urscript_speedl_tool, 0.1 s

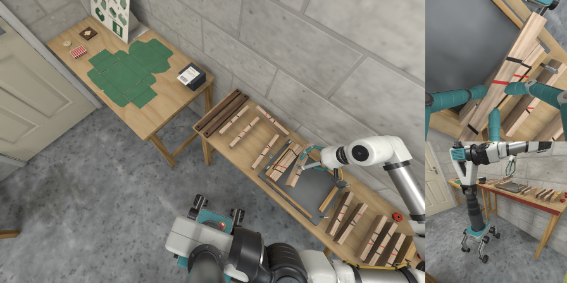R 375 820 221, -24 96 14, -80 -28 53, 25, tips 0 -18 201, 19 7 200, -18 8 200. Base. Head 20 69. Camera 1783, -1 93 37, 100 1 0

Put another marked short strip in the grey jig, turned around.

speedl(in_tool([-0.008, -0.041, 0.122, -0.05, 0.00, 0.33]), a=5)
rq_move(240)
set_thumb([0.000, 0.000, 0.000])
set_index([0.000, 0.000, 0.000])
set_middle([0.000, 0.000, 0.000])
set_base([0.000, 0.000, 0.00])
set_head([0.00, 0.00])
